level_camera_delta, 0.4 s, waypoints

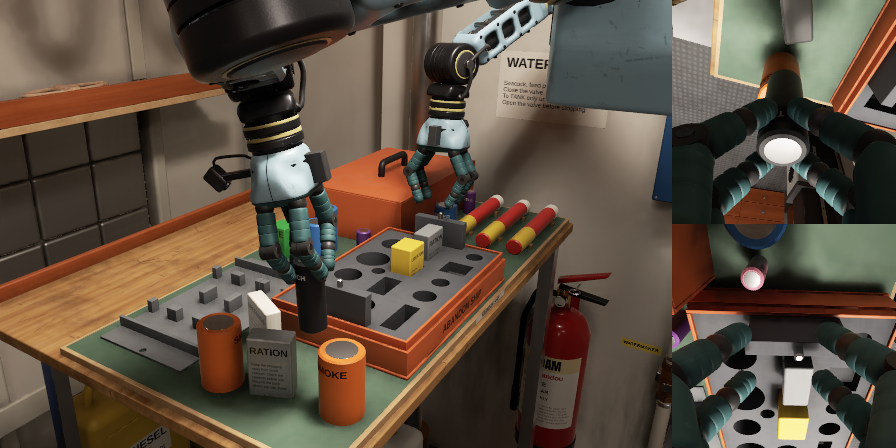R 174 341 1031, -6 99 -10, 85 0 -52, 39, tips 19 -28 131, 19 28 131, -19 27 131, -19 -28 131. L -32 288 630, 22 97 -7, 30 0 95, 5, tips 19 9 130, 19 -12 130, -19 -12 130, -19 11 130. Base. Camera 1382, 0 36 93, 100 1 0

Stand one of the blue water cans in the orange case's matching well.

R528521576512496493499t500500500i500500500m500501500r500500500 L571495584500501500495t499490496i500517492m500516493r500484492 B500500500
